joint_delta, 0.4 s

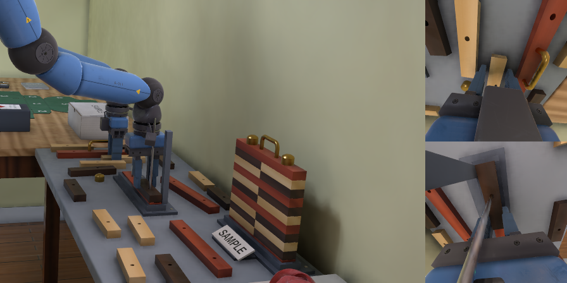R joints -22 22 56 -1 -77 -68, 526 -38 48, 3 0 -100, -100 -1 -3, 29. L joints 12 22 51 0 -73 166, 534 310 21, 0 0 -100, 3 100 0, 44. Torso joints 831. Base. Camera 84 -1489 520, 38 90 -23, 93 -37 9

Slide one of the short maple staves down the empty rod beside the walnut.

R499501498498501501515 L499495509499499501457 B500500500
